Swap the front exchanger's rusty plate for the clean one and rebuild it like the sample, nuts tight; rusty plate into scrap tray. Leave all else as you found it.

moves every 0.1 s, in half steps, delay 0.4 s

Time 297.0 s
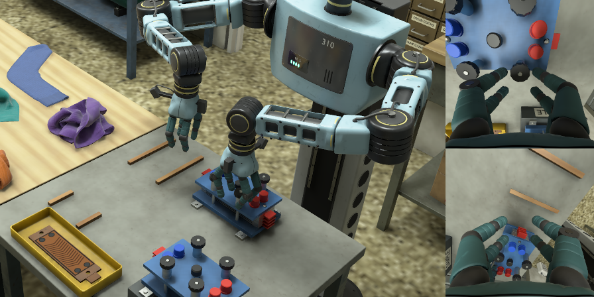C536 R500747601500600500528500596038t518473631i519527631m481527631r481473631e477701673 L534756559500600500574500433038t519527631i519473631m481473631r481527631e606691535

hold
hold
L503500500
R503500500
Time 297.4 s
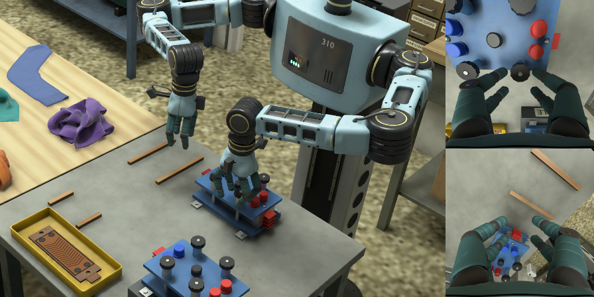C536 R499747602501600500520500598038t518473631i519527631m481527631r481473631e477701675 L534756559500600500574500433038t519527631i519473631m481473631r481527631e606691535

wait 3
R504498508500460500500 L504498501500494500500t500494500i500505501m500507500r500493500
R503498515500418500500 L504496501498490499500t500488500i500511501m500512500r500488500
R501498518500388500500 Lt500491500i500509501m500509500r500491500
R497498520500380500500 Lt500490497i500516495m500516495r500484495
R494498518500378500500 Lt500478489i500534482m500533482r500467482
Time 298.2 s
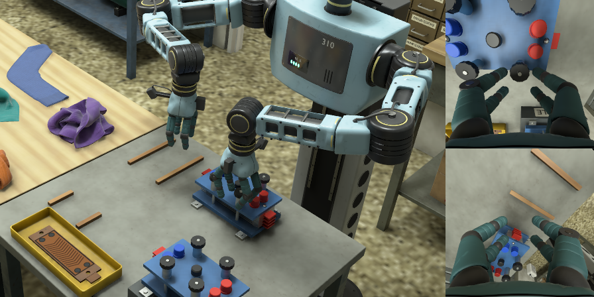C536 R500747602501600500520500598038t518473631i519527631m481527631r481473631e477701674 L534756559500600500574500433038t519527631i519473631m481473631r481527631e606691535

R489500517500376500500 Lt500469482i500545468m500541470r500459470
R489500514500376500500 Lt500473485i500540474m500527480r500473480
R486500512500378500500 Lt500473486i500540475m500525483r500476483
R484498510499378502500 Lt499474488i500539477m500523485r500477485
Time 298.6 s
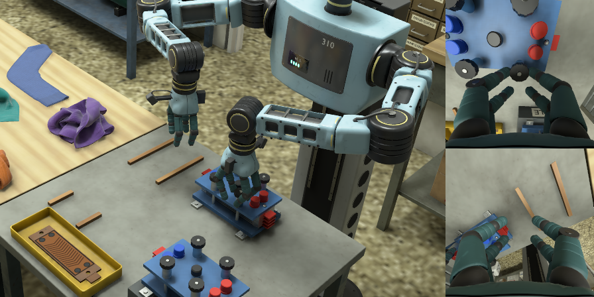C536 R499747604501600500464500593038t518473631i519527631m481527631r481473631e477701677 L534756559501600500577499436024t519519632i519479632m481484631r481516631e606690535

R482498506499378502500e498486509 L502496501500504500500
R483498502500376500500e498488506 L499498504500524500500i500538477e494494501
R482498496500376500500 L497498508500550500500t500475488i500538478m500522486r500478486
R485500493500376500500 L493498512500584500500i500537478
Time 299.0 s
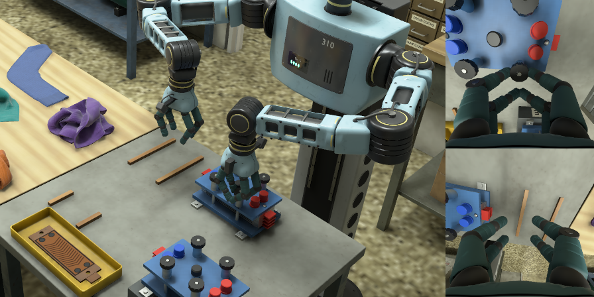C536 R497747606501600500415500552038t518473631i519527631m481527631r481473631e476700680 L534756559501600500577499436021t519518630i519481631m481495626r481505626e606690535

R485500490500378500500 L494498518500612500500t500476489i500536479m500521487r500479487
R489498489500378500500 L495498522500630500500i500536480
R490498487500384500500 L500498523500638500500
R495498491499418502500 L504498524500640500500
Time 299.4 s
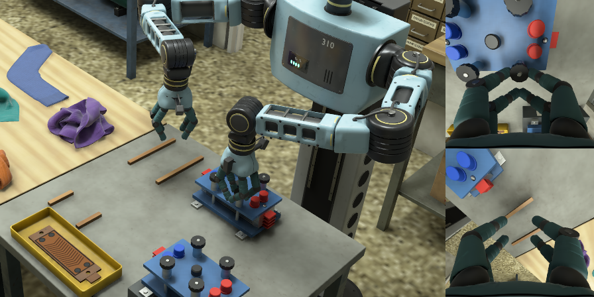C536 R494747607500600500404500471038t518473631i519527631m481527631r481473631e476698681 L534756559500600500568499427021t518518630i519481631m481495626r481505626e605690535

R500498497499458502500 L509498525500640500500t500477490i500535481m500520488r500480488
R503498500 L514498521500638500500
L518498519500638500500r500481488e505496497
L520498516500638500500i499534481m500519488e510494497
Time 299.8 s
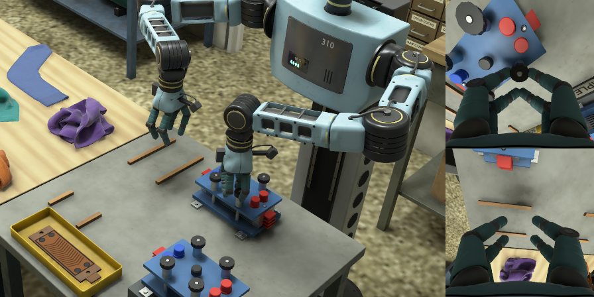C536 R491747605500600500448500414038t518473631i519527631m481527631r481473631e476698680 L532756562500600500503500400021t518518630i519481631m481495626r481505626e603690536

L523498513500638500500t500477490i499534482e511492496
L525498507500640500500
L526498503500640500500
L525498497500640500500i499533482m500518489r500482489
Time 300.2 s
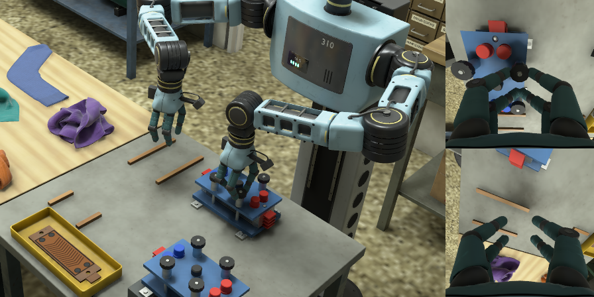C536 R490747604500600500465500406038t518473631i519527631m481527631r481473631e476698679 L533756566500600500435500424021t518518631i519481631m481495627r481505627e604690536

L525498494500634500500
L520498490500616500500
L516498492500590500500
L511498496500554500500
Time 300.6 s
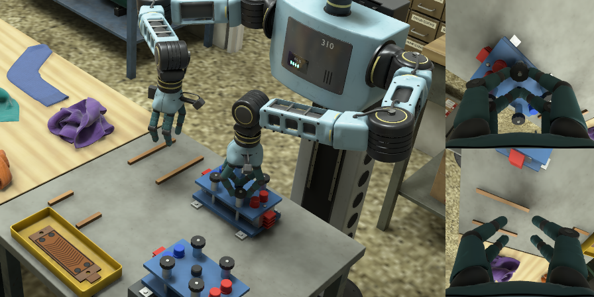C536 R490747604500600500465500406038t518473631i519527631m481527631r481473631e476698679 L537756567499600500400499509021t519518631i519481631m481495627r481505627e606689535

L507498498500526500500
hold
hold
hold
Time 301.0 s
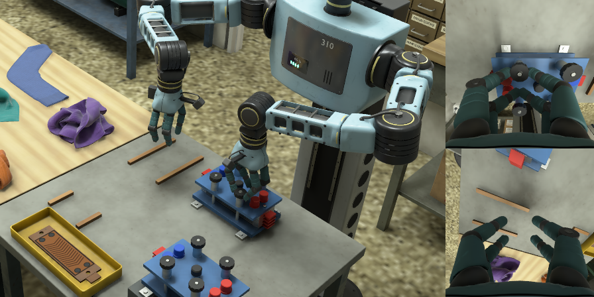C536 R490747604500600500465500406038t518473631i519527631m481527631r481473631e476698679 L540756566500600501431499572021t519518631i519481631m481495627r481505627e609690534

L504498501500504500500
L504498501500506500500
L504498498500508500500
L504498498499508502500
L503498500499508502500
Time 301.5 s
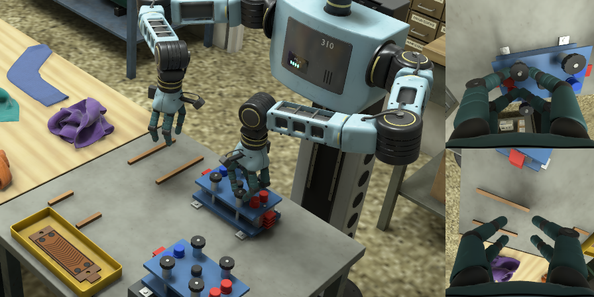C536 R490747604500600500465500406038t518473631i519527631m481527631r481473631e476698679 L541756566500600501439499580022t520518631i519481631m481495627r481505627e610690533

hold
hold
L504498501500502500500t498478491
hold
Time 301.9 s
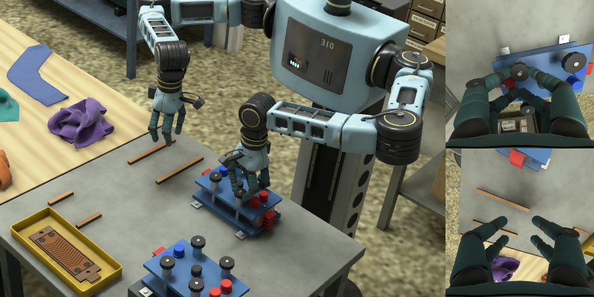C536 R490747604500600500465500406038t518473631i519527631m481527631r481473631e476698679 L541756565500600501442499582022t520519631i519481631m481495627r481505627e610690533

R504498501500498500500 Lt499483494i500526488m500514492r500486492
R521498496500490500500 L503496500t499494498i500509497m500505498r500495498
R543496488500478500500 L503492500t500501500i500499500m500499500r500501500
R573494476500460500500 L503478500t500503500i500497500m500497500r500503500
R598492465500444500500 L506462499500492500500t500505500i500495500m500495500r500505500
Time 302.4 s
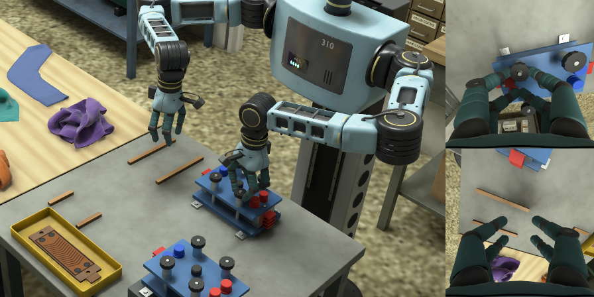C536 R490747604500600500465500406038t518473631i519527631m481527631r481473631e476698679 L541756565500600500443500582022t520519631i519481631m481495627r481505627e610690533

R618492460500432500500e510496419 L516458490500456500500t499509499i500492499m500485502r500515502
R626492459500428500500 L527466478500416500500t498506500i500495500m500484503r500516503
R629494459500428500500 L536478467500388500500t498502500m500486503r500514503
R626498459500430500500 L540488463500378500500m500491502r500509502e549486490
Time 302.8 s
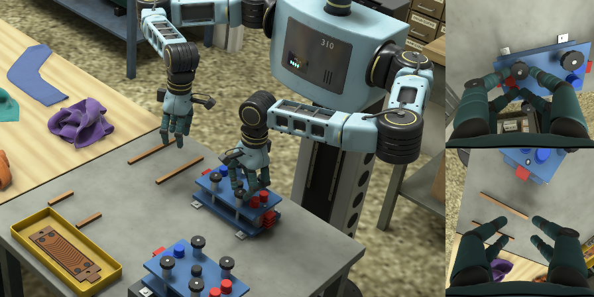C536 R498747602500600500480500402038t518473631i519527631m481527631r481473631e476699676 L541754565500600500443500582027t520522631i519478632m481492627r481508627e610689533

R604522468498442499500 L539492457500374500500e547492491
R574546477498458499500 L539494454500374500500m500497501r500503501e549496493
R540556491500478497500 L537494450500374500500e551498494
R517552498 L538496448498374499500e552498495
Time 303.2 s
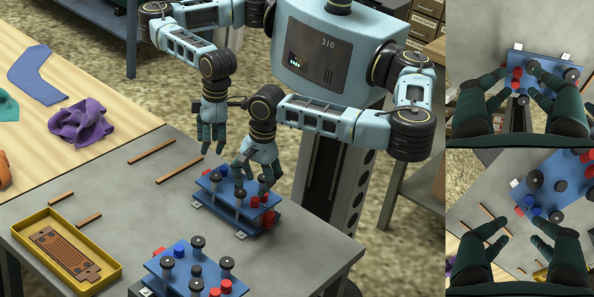C536 R520746594499600500523500403038t518473631i519527631m481527631r481473631e479698660 L545749561500600500411499545039t519528631i519472631m481477630r481523630e615686532

R503532502 L539496444500374497500r500501500e551498497
L539496441500376497500e547502499
L539496444500388500500e547498501
L536496452500404500500
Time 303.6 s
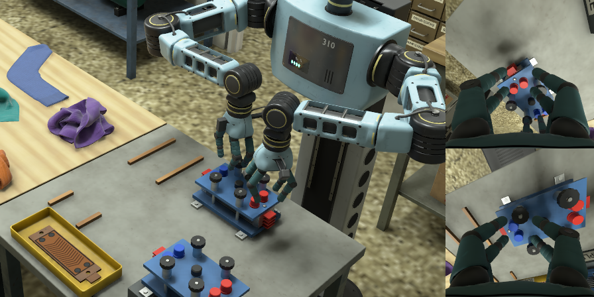C536 R532753590500600500546500411038t518473631i519527631m481527631r481473631e484701649 L552748553499600500404499471038t518527631i519472631m481474631r481526631e624685531

L523496470500438500500
L511498486498470499500
hold
hold
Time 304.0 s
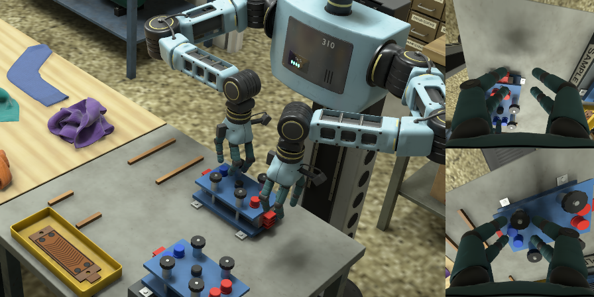C536 R533756590500600500546500411038t518473631i519527631m481527631r481473631e484703649 L558747543500600500442500419038t518527631i519472631m481473631r481527631e633685530

R500500503
hold
hold
L499498504
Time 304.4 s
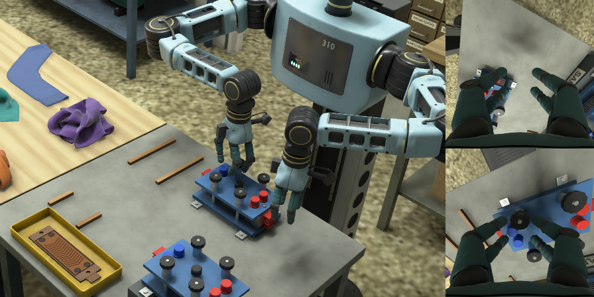C536 R533756590500600500546500411038t518473631i519527631m481527631r481473631e484703649 L561747539500600500466500406038t518527631i519472631m481473631r481527631e637685531

hold
hold
hold
hold
R499498507499542502500t500511500i500488500m500488500r500512500 L501500496500458500500
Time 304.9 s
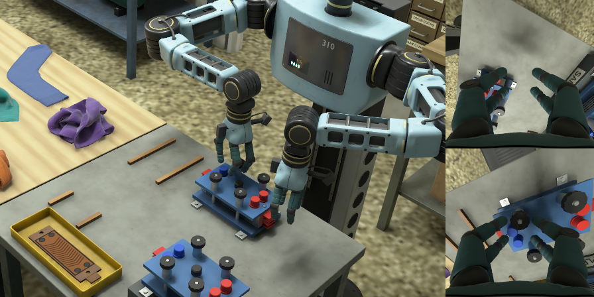C536 R533756590500600500546500411038t518473631i519527631m481527631r481473631e484703649 L561747539500600499466499406038t518527631i519472631m481473631r481527631e637685531

R497498513499578502500 L499500489500416500500
R497500513500574500500t500503500i500494499m500494499r500506499 L500498484500388500500
R500500510500542500500t500514494i500477489m500478490r500523490 L502498484500380500500
Rt500527485i500459474m500464476r500537475 L506498482500378500500
Rt500532481i500454466m500460469r500541468 L510500485500384500500e507494501
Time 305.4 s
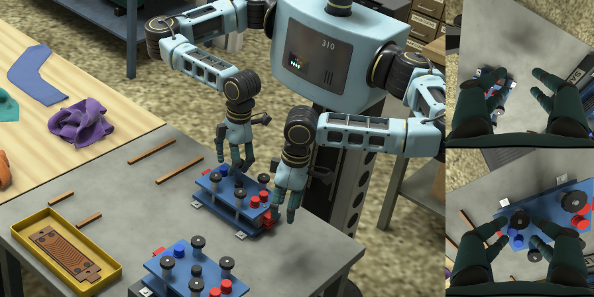C536 R533756590500600500541500409034t518475631i519525631m481525631r481474631e484704649 L561747539500600500471499404038t518527631i519472631m481473631r481527631e636685531

Ri500455466m500471477r500530476 L507498491500418500500e504492501
Rt500533481i500452463m500469475r500531475 L504498498e500494500
Rr500532474 Le500500500
R502498501500504500500i500452462m500468474
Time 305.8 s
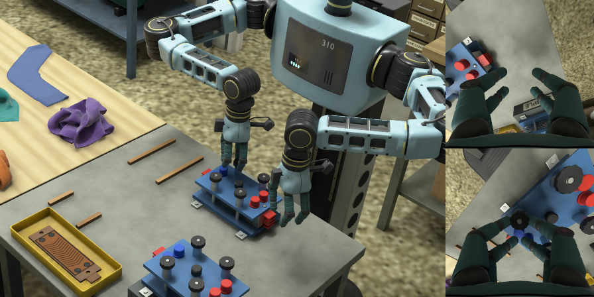C536 R532756592500600500509500400022t518481630i519519631m481505625r481495626e484705650 L561747536500600500540500408038t518527631i519472631m481473631r481527631e637686531

R501498506500524500500
R501498508500550500500
R503498515500586500500i500452463m500469475
R508498519500616500500
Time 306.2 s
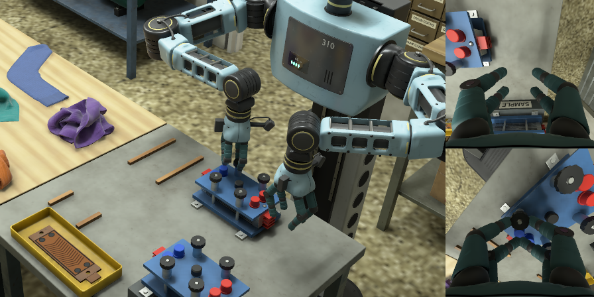C536 R532756592499600500509500400021t518482629i519519631m481504625r481495625e484704651 L562747534500600500570500428038t518527631i519472631m481473631r481527631e638685531

R511498521500636500500t501532482i500453464m500470475r500531474
R515498520501642498500
R519498515501644498500
R521498512500644500500t501531483i500453465m500470476r500530476
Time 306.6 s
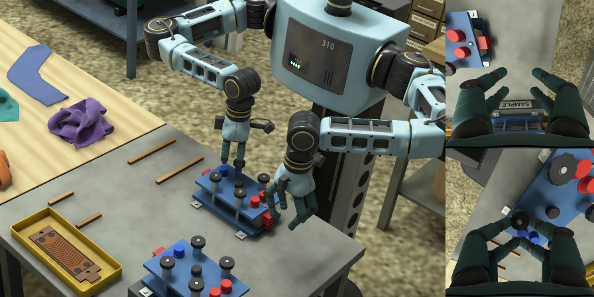C536 R532756593499600500483500401021t518482629i519519631m481504625r481495626e483705651 L562747534500600500570500428038t518527631i519472631m481473631r481527631e638685531

R522498507500644500500
R523498503500644500500e511514489
R522498497500644500500e510502485
R522498492500644500500
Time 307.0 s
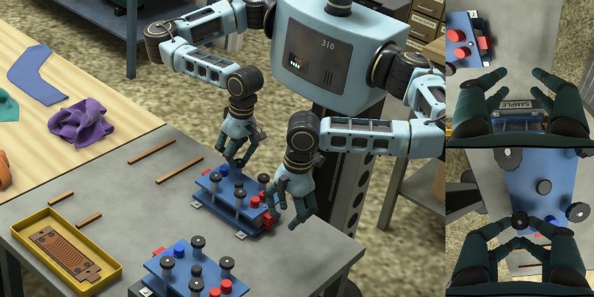C536 R534756596500600500416500446021t518482629i519519631m481504625r481495626e484708652 L562747534500600500570500428038t518527631i519472631m481473631r481527631e638685531

R519498489498644499500
R515498484498644499500e509498482
R512498481500644500500e509496482
R508498481500640500500
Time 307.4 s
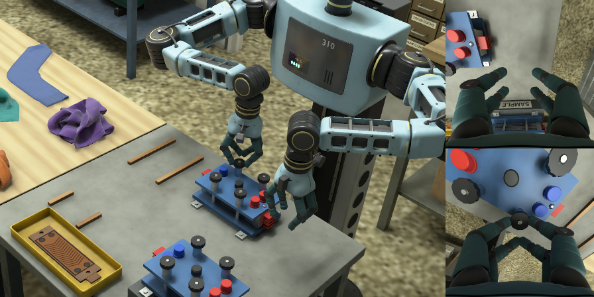C536 R538756597500600501402499519021t518482629i519519631m481504625r481495626e486711650 L562747534500600500570500428038t518527631i519472631m481473631r481527631e638684531

R502498484499620502500
R500498487499592502500
R499498494499556502500
hold
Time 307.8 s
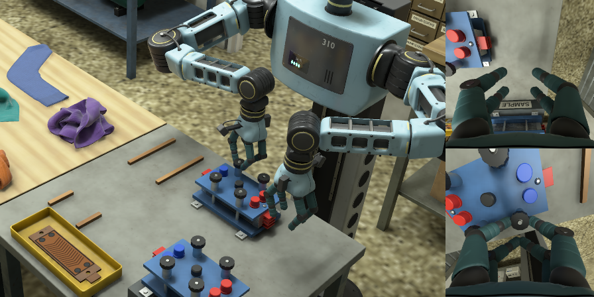C536 R541756594500600501451499587021t518482629i519519631m481504625r481495626e488711647 L562747534500600500570500428038t518527631i519472631m481473631r481527631e638684531

hold
hold
hold
hold
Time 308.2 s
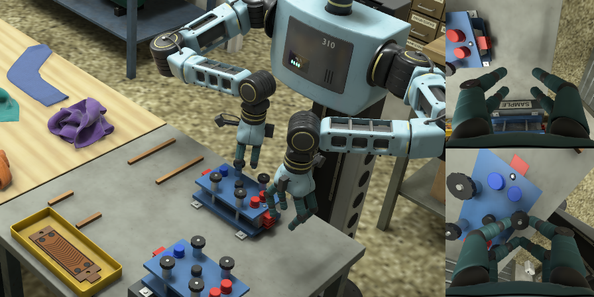C536 R542756591500600501519499598021t518482629i519519631m481504625r481495626e489713645 L562747534500600500570500428038t518527631i519472631m481473631r481527631e638684531

hold
R500496503
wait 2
R500496503t501517494i499472487m500483490r500517490
R500492503t500500499i500499500m500501500r500501500 L501498506
R500474503t500498500i500502500m500502500r500498500e494480495 L494498521500502500500
R496458505498496499500t500496500i500504500m500504500r500496500e488460496 L488496541500504500500
R475454516500460500500t501493500i500506499m500512502r500488502e475454516 L477494574500510500500
R448466530500420500500t501494501m500515504r500485503 L468492602500514500500
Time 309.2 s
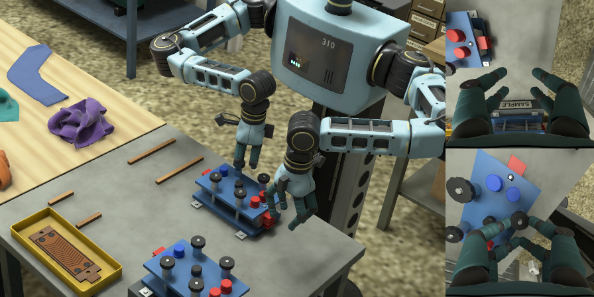C536 R541756591500600501522499598021t517482630i519519631m481505625r481495626e489713645 L562747534500600500570500428038t518527631i519472631m481473631r481527631e638684531

R425478540500388500500i500504500m500515504r500485504 L459490620500516500500
R411488545500376500500m500511503r500489503 L457490626500516500500
R405492543500372500500r500493502 L458494627500516500500
R404496541500372500500m500504501 L462500623502516501500
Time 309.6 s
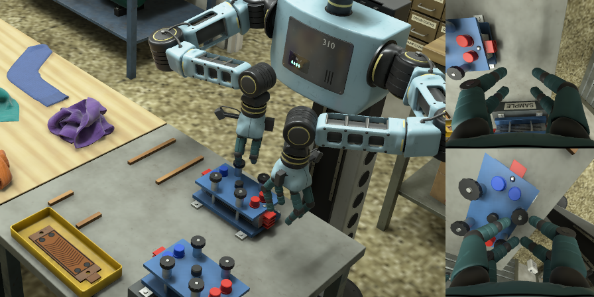C536 R540751591500600500516500599030t517477630i519523631m481510626r481490627e487708646 L560747540500600500568500427038t518527631i519472631m481473631r481527631e635684531

R402496537502372501500 L469522601502514501500
R400496533502372501500 L479546572502510501500
R398496529500370500500m500501500r500499500 L489556540
R399496525500372500500 L498552516
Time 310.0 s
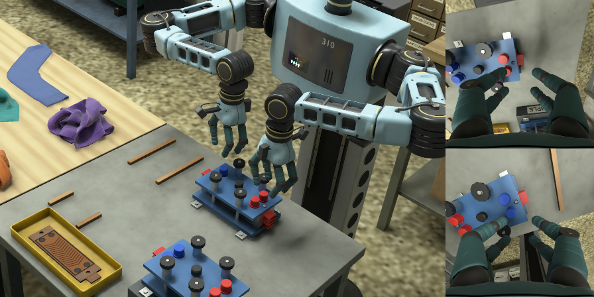C536 R526748598501600500448500585037t518473631i519527631m481524630r481476631e480703659 L552746561501600499560499420038t518527631i519472631m481473631r481527631e622682531

R410496521499386502500 L502532504
R426496516499404502500
R454498510500438503500
hold
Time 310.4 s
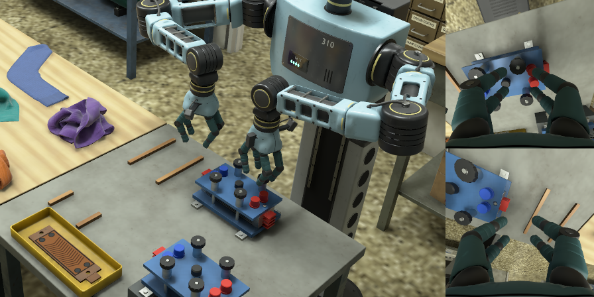C536 R508747604501600501403500524038t518473631i519527631m481526631r481474631e477700673 L548752576501600499555499416038t518527631i519472631m481473631r481527631e610685534

L502500501
R503498500500498500500
R503498500
hold
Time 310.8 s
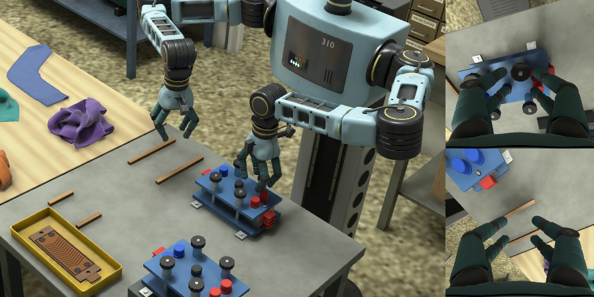C536 R494747607500600500406500465038t518473631i519527631m481527631r481473631e476698681 L548756576500600500555500416038t518527631i519472631m481473631r481527631e609687534

hold
hold
R503500500 L503498500
R504500498 L504500498
hold
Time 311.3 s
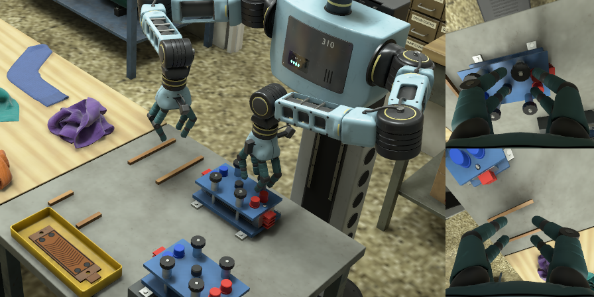C536 R493747607500600500408500461038t518473631i519527631m481527631r481473631e476698681 L547756576500600500555500416038t518527631i519472631m481473631r481527631e609687534

hold
hold
R498500499500470500500 L499498507500542500500t500495500i500507500m500506500r500494500
R492500497500438500500 L497498513500578500500i500505500m500504500r500496500
R491498493500416500500 L497498510500572500500t500490497i500517495m500517495r500484495
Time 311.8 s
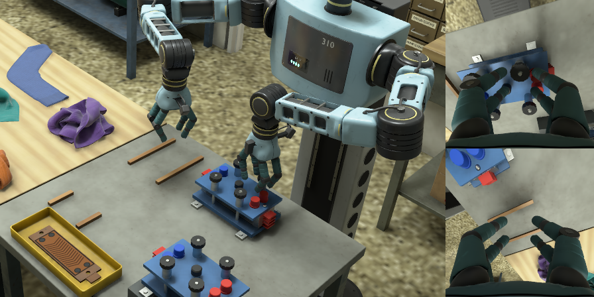C536 R493747607500600500408500461038t518473631i519527631m481527631r481473631e476698681 L548756576500600500555500416038t518527631i519472631m481473631r481527631e610687534

R491498493500410500500 L499500507500540500500t500496500i500505500m500505500r500496500
R493498489499410502500 Lt500501500i500502500m500504500r500496500
R496498489499416502500 Lt500502501i500499501m500501502r500499502
R499498492500440500500
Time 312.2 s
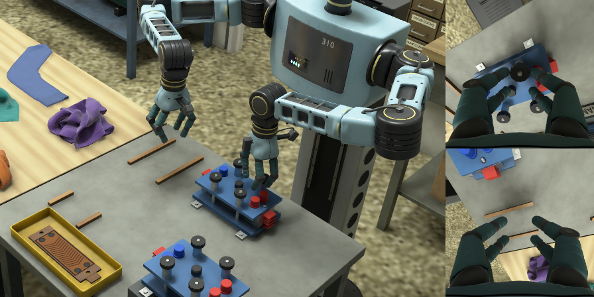C536 R492747606500600500418500442038t518473631i519527631m481527631r481473631e476698681 L547756577500600500530500405029t518523631i519477631m481477631r481523631e609687534

Lt500488496i500519493m500516493r500484494
Lt500474488i500538478m500534478r500466479
R502500501 L503498500500504500500t500464479i500550460m500544461r500456462
L502498504500522500500t500467481i500548462m500534470r500466470
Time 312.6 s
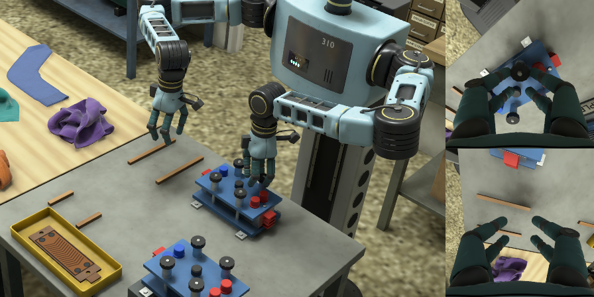C536 R491747605500600500459500409038t518473631i519527631m481527631r481473631e476698680 L547756578500600500520500402027t518522631i519479631m481484631r481517631e608687534

L501498508500548500500m500533472r500467472
L503498515500584500500t500468482i500548463m500532473
L505498519500614500500r500468473e489494504
L510498520500630500500i500547464m500532474e492490504
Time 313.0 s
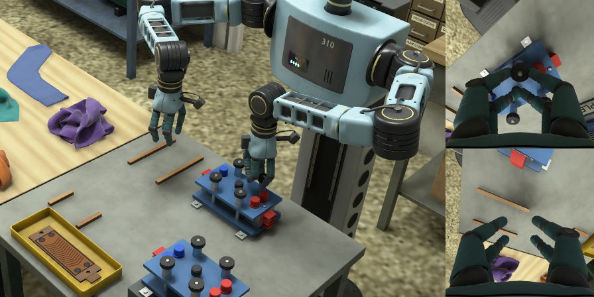C536 R491747604500600500466500406038t518473631i519527631m481527631r481473631e476698679 L547756577500600500518500402021t518518629i519482631m481496625r481505626e608687534

Re500498497 L514498518499636502500
L518498516499638502500t500469483i500547465r500468474
L520498513500638500500m500531474
L523498510500638500500i500546466m500531475r500469475
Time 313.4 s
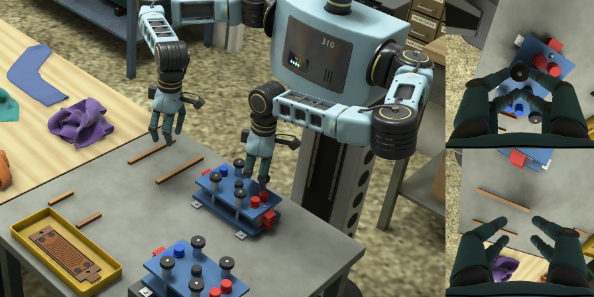C536 R491747604500600500466500406038t518473631i519527631m481527631r481473631e476698679 L547756580500600500467500406021t518518629i519482631m481496625r481505626e607687534

L523498506500636500500t500469484
L524498501500636500500t500470484
L524498496500638500500
L522498492499638502500
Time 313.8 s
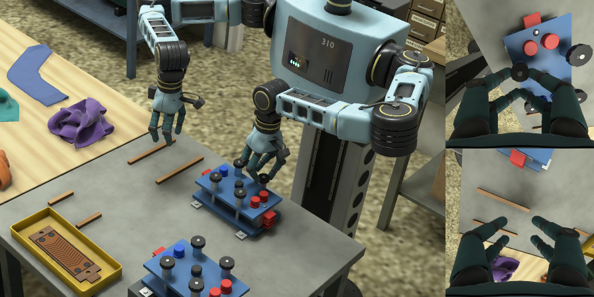C536 R491747604500600500466500406038t518473631i519527631m481527631r481473631e476698679 L550756583500600500408500461021t518519629i519482631m481496626r481505626e607686534

L520498488499634502500e523492493
L514498488500614500500e517490495
L510498490500588500500
L508498493500554500500
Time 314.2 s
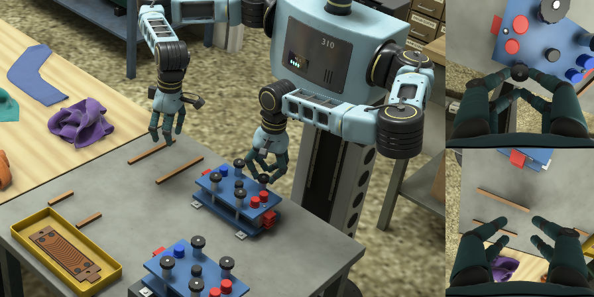C536 R491747604500600500466500406038t518473631i519527631m481527631r481473631e476698679 L554756583500600500409500542021t518519629i519482631m481496626r481505626e610686534

hold
hold
hold
hold
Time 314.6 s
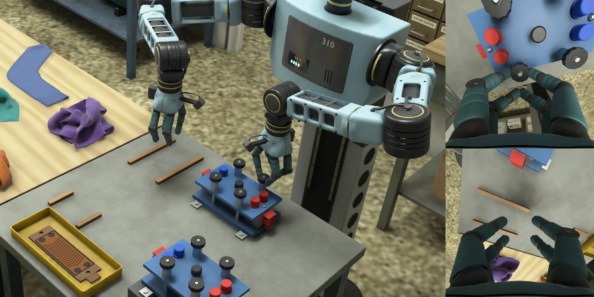C536 R491747604500600500466500406038t518473631i519527631m481527631r481473631e476698679 L556756580500600500453500588021t518519629i519482631m481496626r481505626e613685533

L503498500502510501500
L504498498502520501500
L504498498500526500500
L504498498500526500500
L504498498500518500500
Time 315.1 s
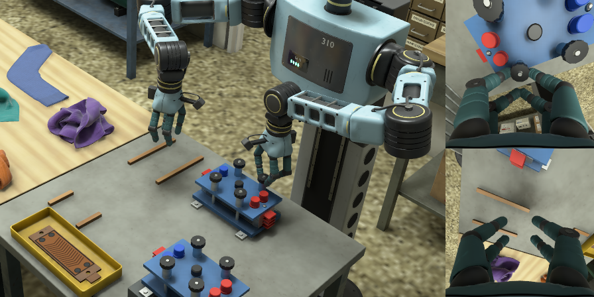C536 R491747604500600500466500406038t518473631i519527631m481527631r481473631e476698679 L556756580500600500459500591021t519519629i519482631m481496626r481505626e613685533

L503498500
hold
hold
L503498500500508500500
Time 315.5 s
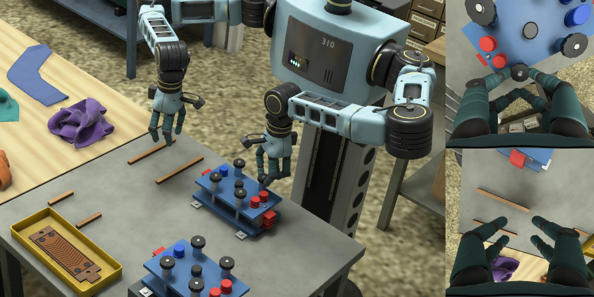C536 R491747604500600500466500406038t518473631i519527631m481527631r481473631e476698679 L556756580500600500471500596021t519519629i519482631m481496626r481505626e614685532

L503498500500514500500
L504498498499520502500
L504498498500520503500
hold
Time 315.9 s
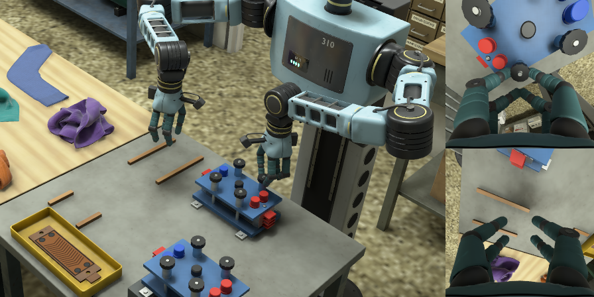C536 R491747604500600500466500406038t518473631i519527631m481527631r481473631e476698679 L556756579500600500475500597021t519519629i519482631m481496626r481505626e614685532

L503498500500508500500
hold
hold
hold
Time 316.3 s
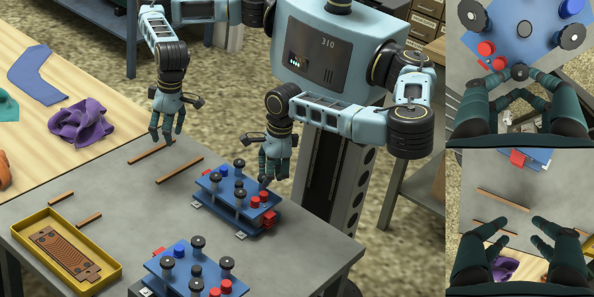C536 R491747604500600500466500406038t518473631i519527631m481527631r481473631e476698679 L556756579500600500485500599021t520519629i519482631m481496626r481505626e614685532

R514498488499492502500 L502496501t499484494i500527487m500517490r500483490
R527496473499484502500 L502492501t500501500i500499500m500499500r500499500
R547494450500472500500 L502476501t500502500i500498500m500498500r500502500
R565494434500462500500 L502460497502498501500t500504500i500496500m500496500r500504500
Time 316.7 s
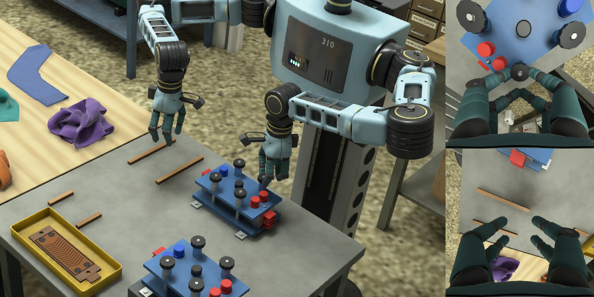C536 R491747604500600500466500406038t518473631i519527631m481527631r481473631e476698679 L556756579500600500486500599021t520519629i519482631m481496626r481505626e614685532

R579494419500454500500 L510452477502470501500t500507501i500494500m500487502r500512502
R585494414500452500500 L519456454500436500500t499506501m500484503r500515503
R588496411500450500500 L524470430500404500500t499503501m500484504r500514503
R585502414497452500500 L527484417500388500500m500489503r500510503e571492494
